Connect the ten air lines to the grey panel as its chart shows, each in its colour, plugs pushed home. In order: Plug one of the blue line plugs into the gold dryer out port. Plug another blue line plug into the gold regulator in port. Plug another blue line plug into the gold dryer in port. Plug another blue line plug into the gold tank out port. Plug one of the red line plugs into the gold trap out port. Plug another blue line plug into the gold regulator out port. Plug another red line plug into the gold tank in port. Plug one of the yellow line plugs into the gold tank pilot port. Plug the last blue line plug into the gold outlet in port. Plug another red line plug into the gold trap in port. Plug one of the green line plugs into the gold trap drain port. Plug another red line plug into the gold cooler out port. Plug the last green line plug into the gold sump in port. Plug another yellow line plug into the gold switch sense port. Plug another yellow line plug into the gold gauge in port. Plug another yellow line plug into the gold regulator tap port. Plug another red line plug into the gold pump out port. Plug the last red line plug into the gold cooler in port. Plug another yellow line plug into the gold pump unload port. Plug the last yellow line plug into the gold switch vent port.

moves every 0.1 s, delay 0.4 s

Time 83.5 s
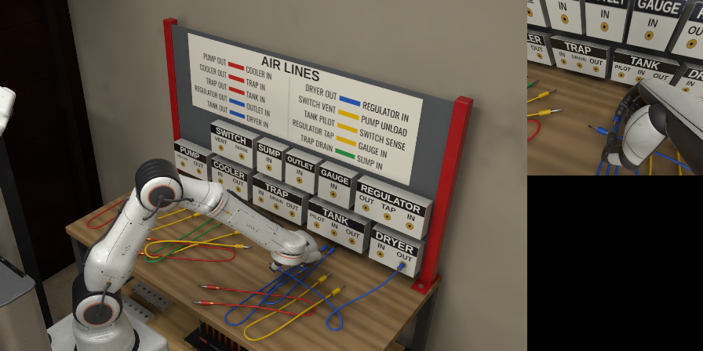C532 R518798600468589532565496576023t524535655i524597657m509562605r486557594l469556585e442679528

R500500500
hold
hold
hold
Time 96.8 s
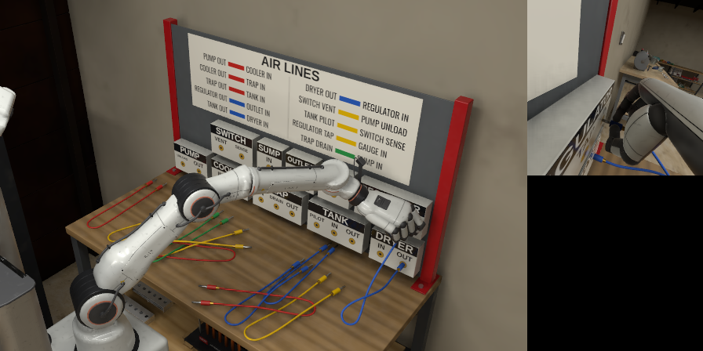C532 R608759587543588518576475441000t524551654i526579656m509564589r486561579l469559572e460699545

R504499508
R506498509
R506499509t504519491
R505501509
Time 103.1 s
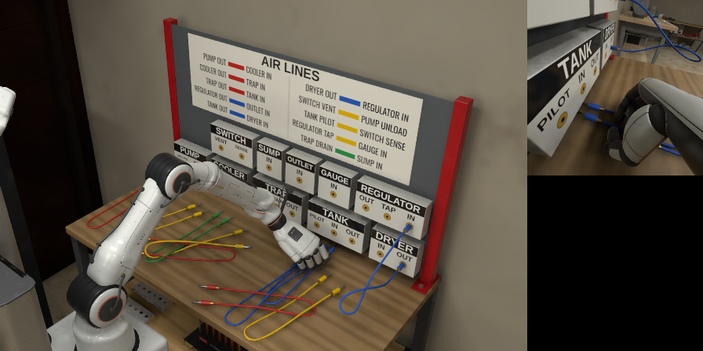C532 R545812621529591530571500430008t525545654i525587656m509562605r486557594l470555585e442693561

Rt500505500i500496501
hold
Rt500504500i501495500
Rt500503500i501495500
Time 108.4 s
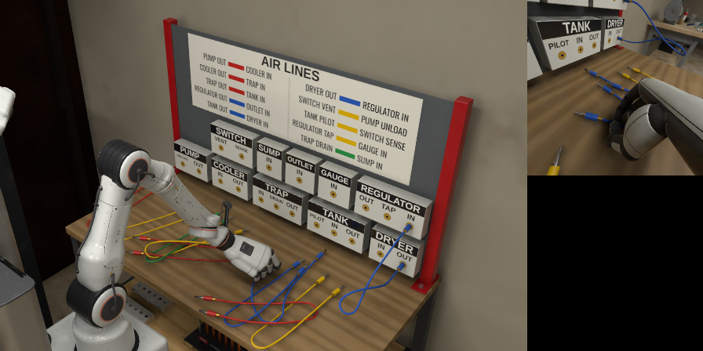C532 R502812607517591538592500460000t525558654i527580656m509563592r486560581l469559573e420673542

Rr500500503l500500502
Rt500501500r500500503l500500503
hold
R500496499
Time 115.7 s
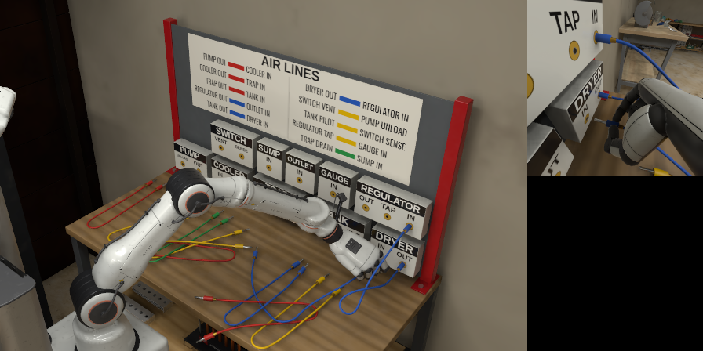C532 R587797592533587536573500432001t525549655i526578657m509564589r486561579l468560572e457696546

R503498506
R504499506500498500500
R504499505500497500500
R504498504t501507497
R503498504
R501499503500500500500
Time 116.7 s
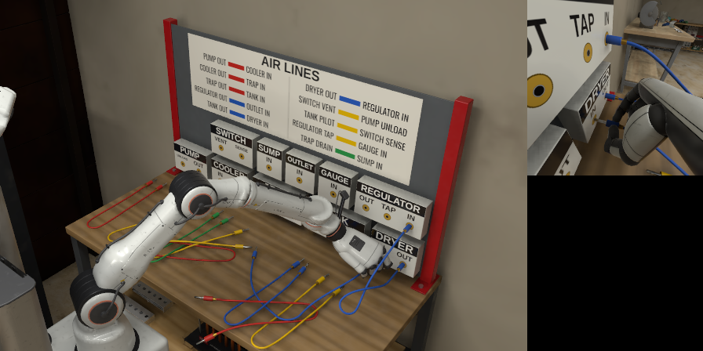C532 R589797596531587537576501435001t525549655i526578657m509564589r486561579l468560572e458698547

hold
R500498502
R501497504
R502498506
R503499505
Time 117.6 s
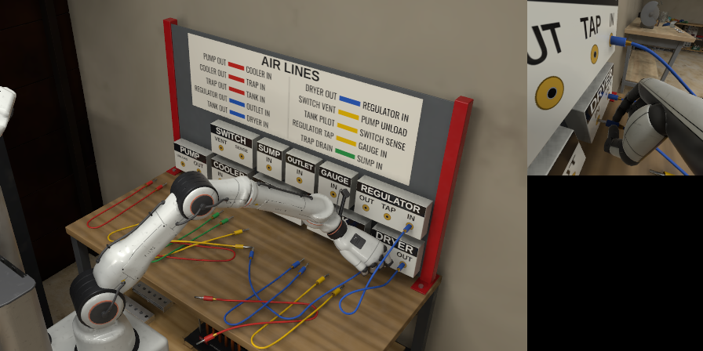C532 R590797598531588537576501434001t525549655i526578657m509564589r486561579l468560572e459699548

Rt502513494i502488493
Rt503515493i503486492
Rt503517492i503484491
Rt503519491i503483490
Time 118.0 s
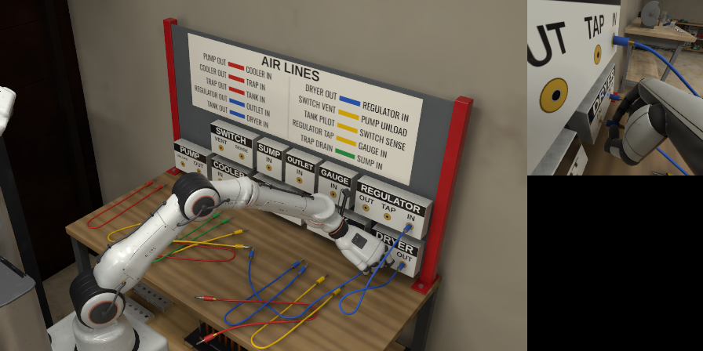C532 R591797598531587537576501434001t525549654i526578657m509564589r486561579l468560572e460700548

Rt503520490i503481489
R501498502
R502497505
R503498507
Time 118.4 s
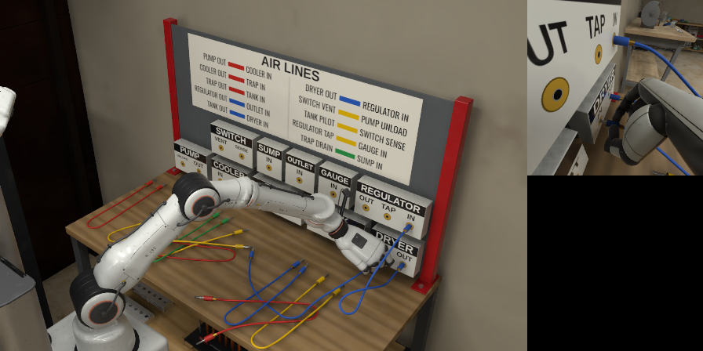C532 R591797598531587537576501434000t525550654i526578656m509564589r486561579l468560572e460700548

R504499508
R505498510
R506498511t504519491
R508499512
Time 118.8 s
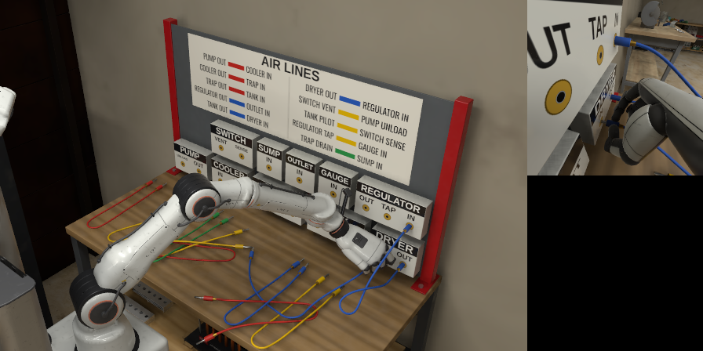C532 R592797599531588537575501434000t525550654i528578657m509564589r486561579l468560572e460701548

R508499511
R506500510
hold
hold
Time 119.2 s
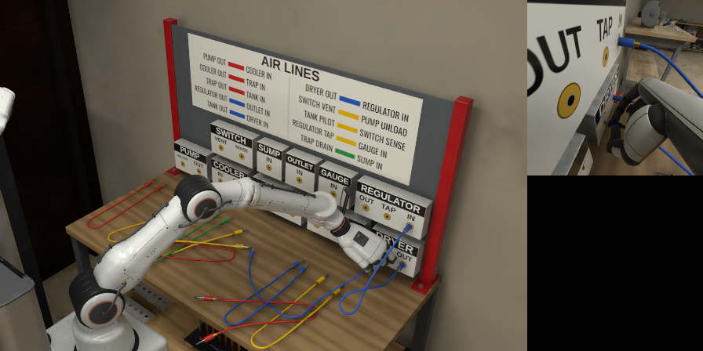C532 R593797600531588537575501434000t521550653i528578657m509564589r486561579l468560572e461703549

hold
R500499502t505514494i501484491
R500499501t502505498i500494497
R500499501t499499500i499500500
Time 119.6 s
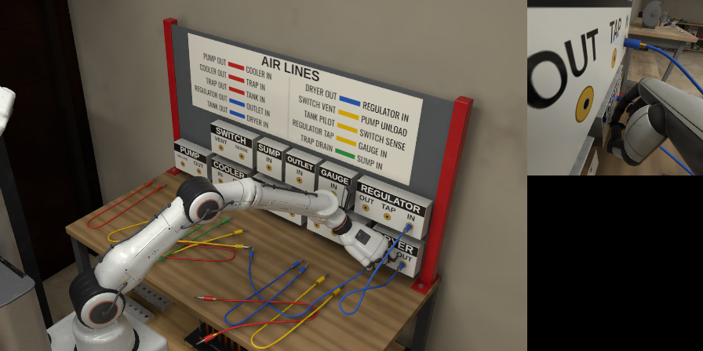C532 R594797602531587537575501434000t520551653i528578657m509564589r486561579l468560572e462705551

Rt499499500i499501500
Rt500498500i500502500
Rt501498500i500503500
R499499500t501494500i499508499m500499503r500499502l500499502
Rt503493501i498511500m500499508l501496504
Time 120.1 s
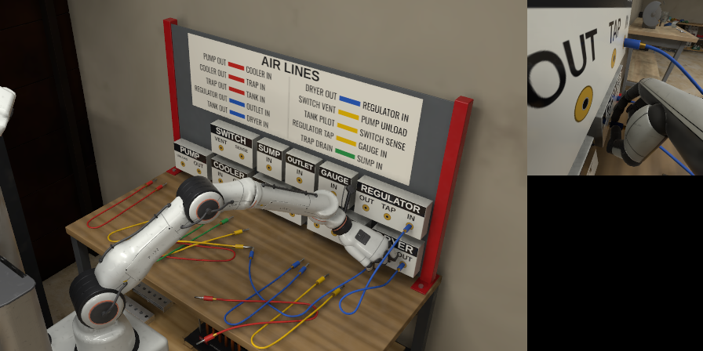C532 R594797602531587537575501434000t520550653i529579657m509564589r486561579l468560572e462704550

R497499497t503496501i497508499m500499508r500497509l501496508
R493500492t502500501i497502500m500500509r500498505l501499505
R490501488t501503501m500499508r500496506l501500503
R489501487i499498500m500499507r500498505l501500502
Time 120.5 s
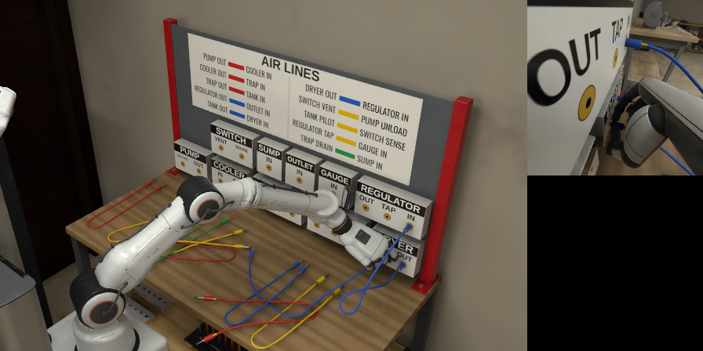C532 R594797603531588537576501435006t521546653i529583657m509564589r486561579l468560572e462705550

R491501489t501501500
R495500494r500500503l500500502
Rr500501502l500500502
Rr500501502l500500502
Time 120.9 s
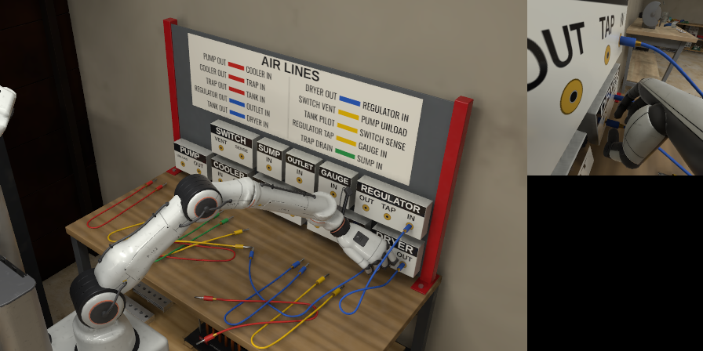C532 R592797600531587537576500435012t523543655i525590657m509563601r486557587l469557579e460702549

Rr500501502l501500502
Rt500504500i500495500l501499502
Rt500505500
Ri501495500
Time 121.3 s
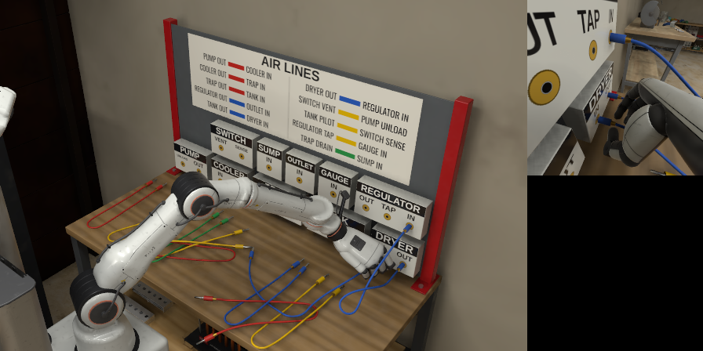C532 R590798597531587537576501435010t524544655i525589657m509562605r486556592l469556582e459699548

Rt500503500i501495500
Rt500502500i501495500
Rt500503500i500495500
Rt500503500i500495500
Rt500499500i500495500
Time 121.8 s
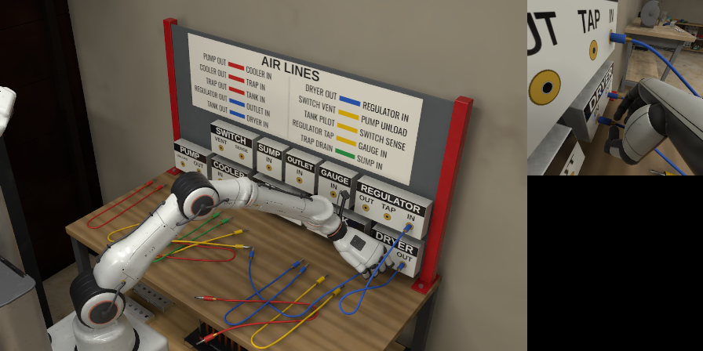C532 R590798597531588537576501435003t524549655i525585657m509562605r486557594l470555584e459699548

Rt500500499i500499499
R499499499t501506497i501494496m500500498r500500498l500501498
Rt501512495i502490494m500500495r500500496l501501496
Rt501513495i502488494r500500496
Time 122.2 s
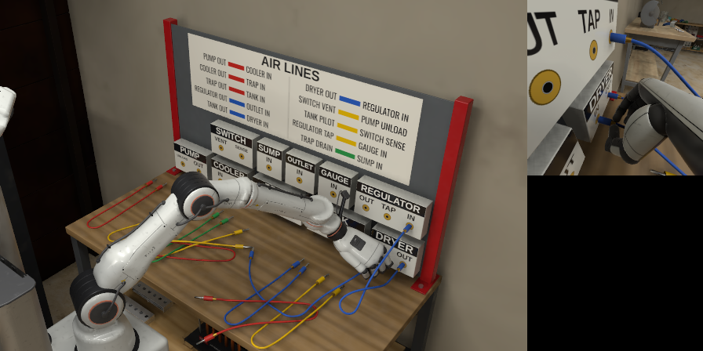C532 R590798597531588537576501435000t524551655i526579657m509562605r486557594l470555584e459699548

Rm500500495r500500496l501501496
Rm500500496r500500496l501501497
Rm500500496r500500496l501501497
Rm500500496r500501496l500501497
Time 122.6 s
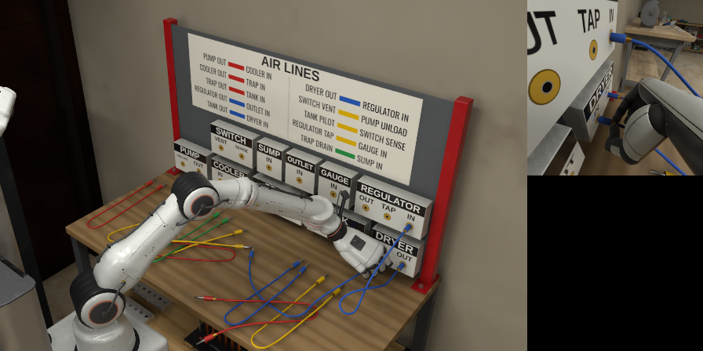C532 R590798597531588537576501435000t524552654i526577656m509562602r486557592l470556582e459699548

Rt501512495m500500496r500501496l500501497
Rm500500496r499501496l500501497
Rm500501496r499501496l500501497
R499498499
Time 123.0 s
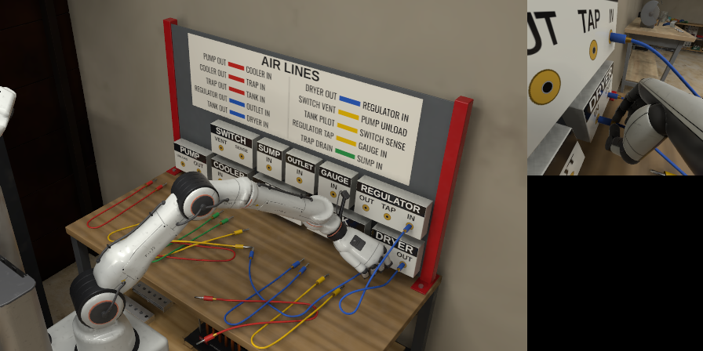C532 R590798597531588537576501435000t524553654i526576656m510562597r486557587l470557578e459699548

Rm500502498r500502498
hold
hold
R500498501t502514494i503487493r499502499
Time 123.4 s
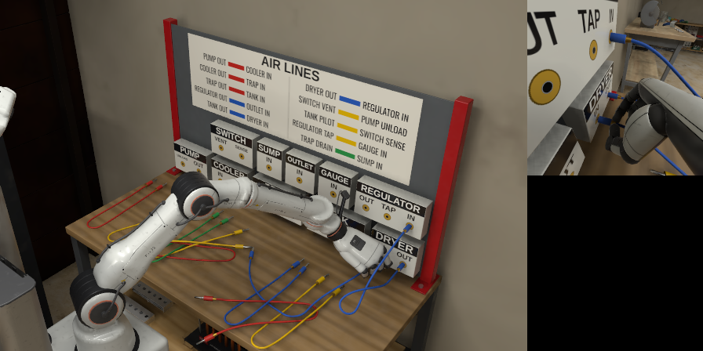C532 R590798597531588537576501435000t524553654i526576657m510562591r486558582l470559574e459699548

R501498503t502515493i503486492
R502499504500500500500
R503499505
R504498507
R505498508
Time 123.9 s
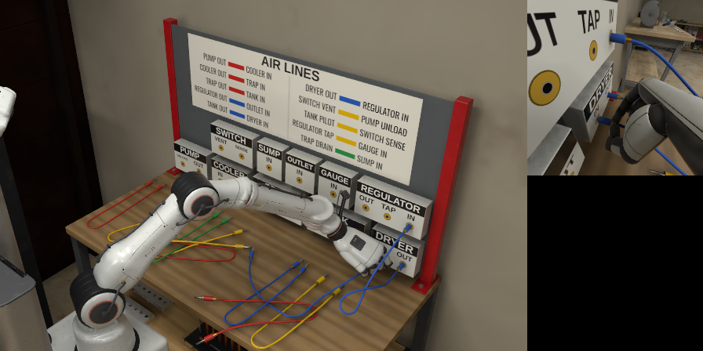C532 R590798597531588537576501434000t524553654i526577657m510564589r486560580l469559573e459699548

R504498507
R503498505
hold
hold
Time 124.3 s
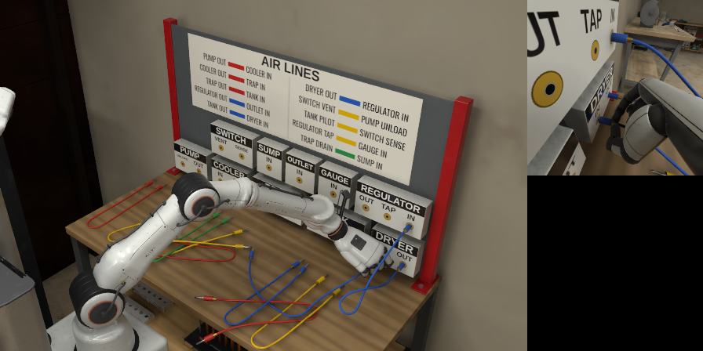C532 R591798598531588537575501434000t523553654i528576656m510564589r485561580l469559573e460701548

R501498502t503513494i501488493m500499501r500500501
R499498500t503504498i500498497m499498507r501497504l501498505
Rt502495501i499508500m499497511r500499507l501497510
Rt502491501i498512500m499500509r500498508l500499507
Rt502491502i498512501m500500509l500499503
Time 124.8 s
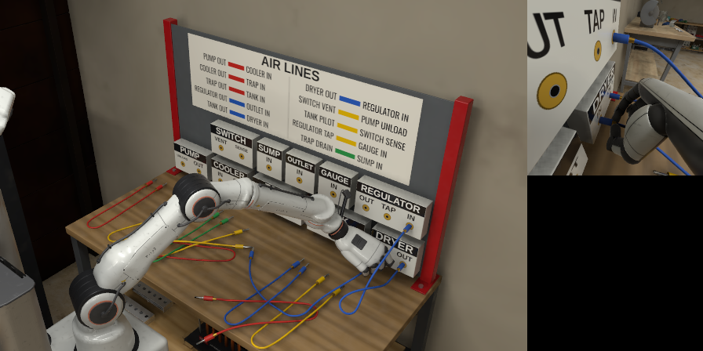C532 R591798598531588537575501434000t523553654i528576656m510564589r485561580l469559573e460701549

R499499499t500494501i498506501r500500503l500500502
Rt500499500i499501500m500500503r500500503
Rm500500501r500500503l501500502
R495495496t500497500i500503500r500500503l501500502
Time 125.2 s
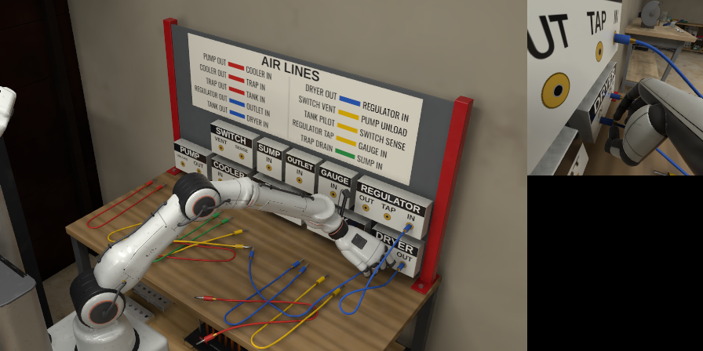C532 R591798599531588537576501434006t524547655i526586656m509562600r486558588l469557581e460701548

R489488491t499492500i499507500r500499502l501499502
R479478487501499502500r500499502
R468470485503497504500
R460468486505494504500
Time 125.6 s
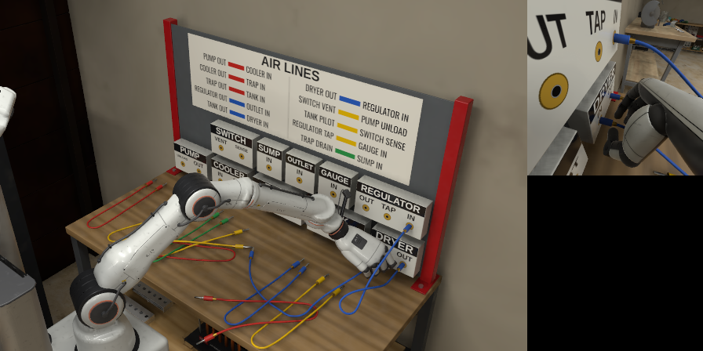C532 R591798598531588537576501434010t524544655i525590657m509562605r486558592l469556583e460701548

R455471491507492504500
R452475496508490504500
R450479500508490503500
R448483504507490502500
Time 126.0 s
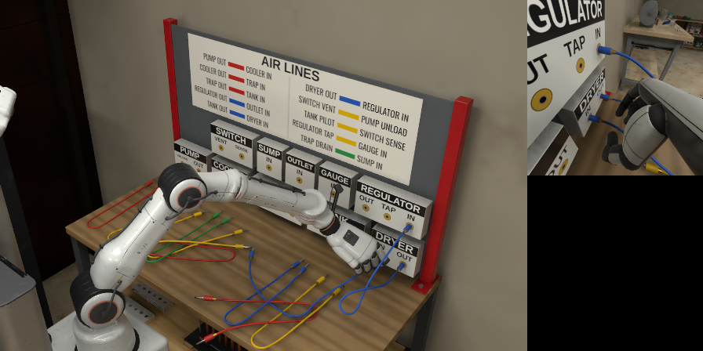C532 R581788593528587540577505437022t523536655i524597657m509562605r486557594l470555585e452691543

R447487507507489502500
R447492510507489501500
R448496512506490499500
R448500515506490498500
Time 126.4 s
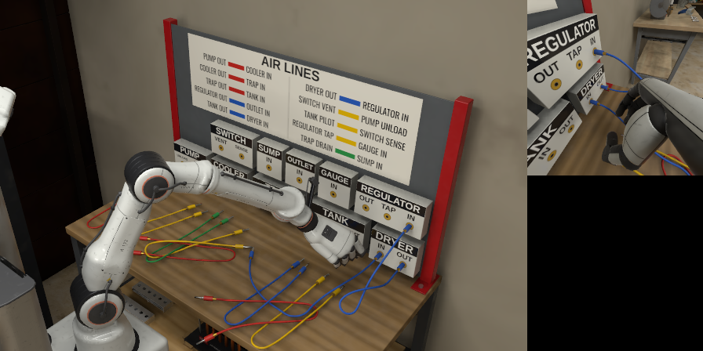C532 R559778592519583553585514448022t523536655i524597657m509562605r486557594l470555585e436677533

R448504517505491498500
R458506515503493498500
R472505512502495499500
R482505510501496500500
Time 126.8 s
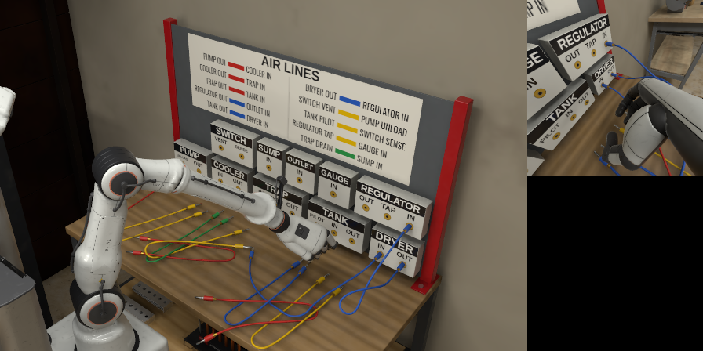C532 R537774597512577563591516463022t523536655i524597657m509562605r486557594l470555585e420669526

R486504509500497500500
R486504508500497500500
R486504507501498500500
R487503507501498499500
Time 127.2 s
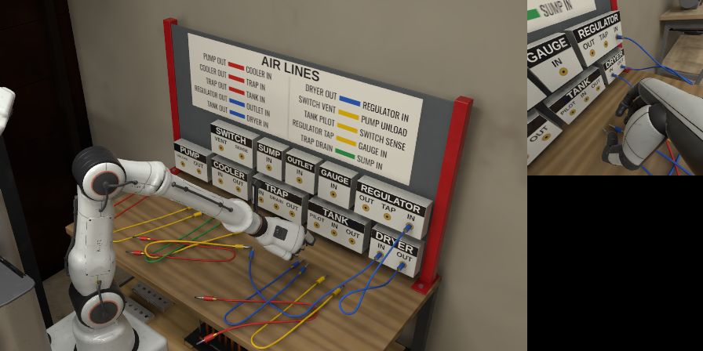C532 R522776601509574567595515471022t523536655i524597657m509562605r486557594l470555585e410667522

R487503507500498499500
R483506509499498498500
R474510513499496497500e494500500
R465516517498495496500e498494504
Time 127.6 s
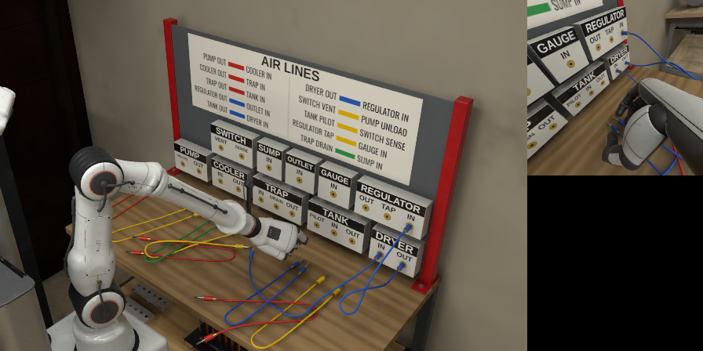C532 R517778604507573568596514475022t523536655i524597657m509562605r486557594l470555585e409667522

R460525522495494495500
R455537523493493496500
R461534524492493496500
R470532520492494496500
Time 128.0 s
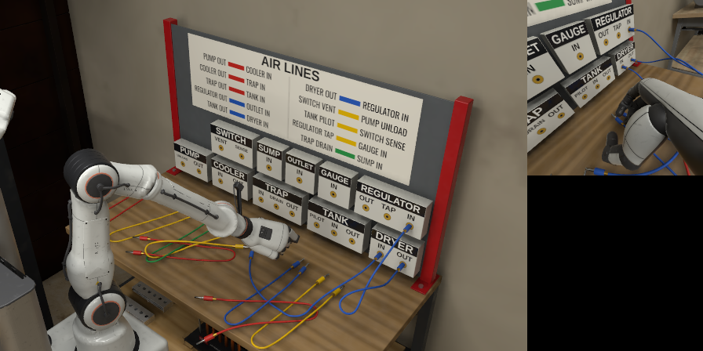C532 R510779607505573568597513479022t523536655i524597657m509562605r486557594l470555585e406668521

R481528515492496498500
R490523508494498500500
R496512504497499500500
R499503501
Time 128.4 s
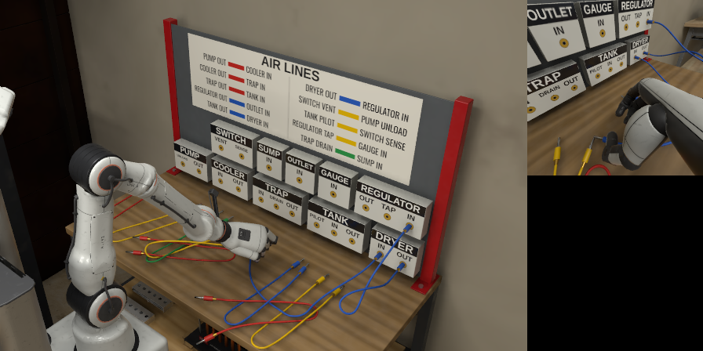C532 R492794617505580560599503489022t523536655i524597657m509562605r486557594l470555585e409667526

hold
hold
hold
hold
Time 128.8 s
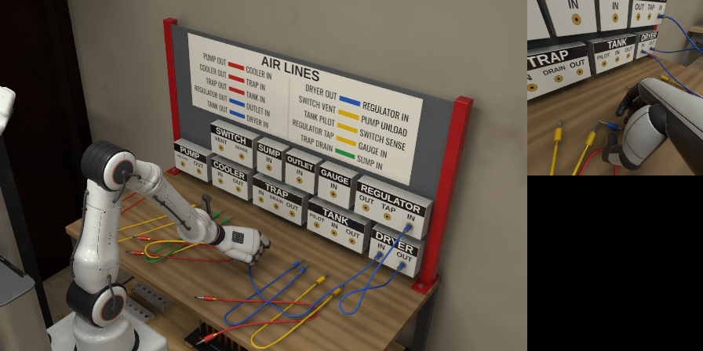C532 R489802621505584554600500491022t523536655i524597657m509562605r486557594l470555585e413669534

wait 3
R506506500500504500500t501509500i501495500
R512513501500508500500
R510518501500508500500t501507500i501495500
R504517500501505500500t500501500i500495500
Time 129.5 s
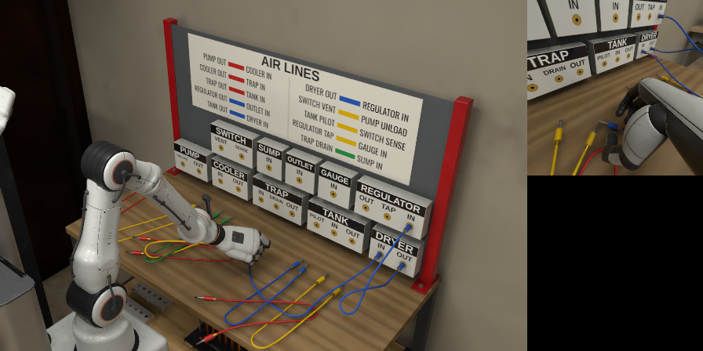C532 R489802620504584554600500491022t523536655i524597657m509562605r486557594l470555585e413669534

R501515499i500495500
R500513499500501500500i500495500
R499507499t500502500i501494500
R499502499t500504500i501494500
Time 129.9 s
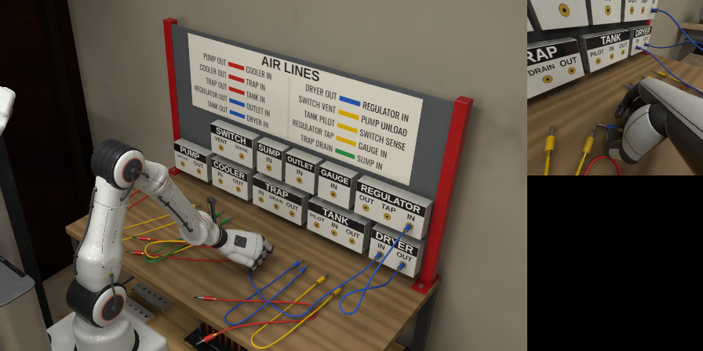C532 R492808621509584553598501482011t525545655i525592657m509562605r486557594l470555585e417672540

Ri501495500
Rt499504500i500495500
Rt499504500i500495500
Rt499504500i500495500
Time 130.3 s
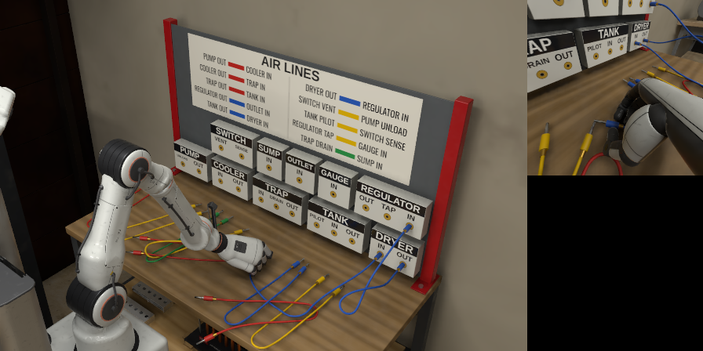C532 R493812621510584554598501481008t525545655i525585657m509561605r486557594l470555585e420674544

Rt500502498i501497498
Rt500509496i502491495m500500497r500501497l500501497
R500500499t501514493i503486492m500500495r500500496l501500496
R500493499501500499500t501515493i503485492r500500496l501501496
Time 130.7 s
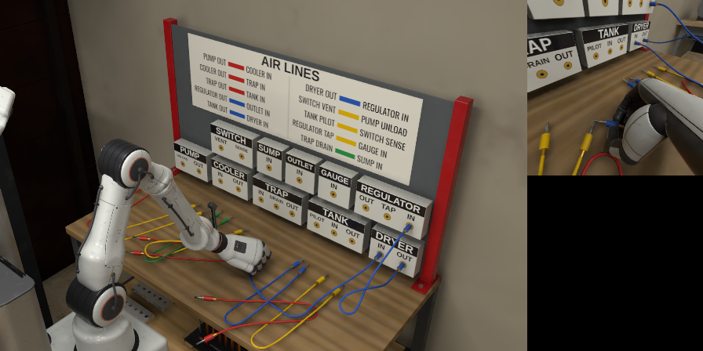C532 R493812621510584553598501481002t525548655i526581657m509561605r486557594l470555585e420674544

R502484497503500498500t501513495i502487494m500500495r500500496l501501496
R505474490505502499500t500509497i500492497m500500496r500500496l501501496
R510468483508503501500t500507497i499494497m500500496r500501496
R516466474510505503500m500500496r500501496l500501497
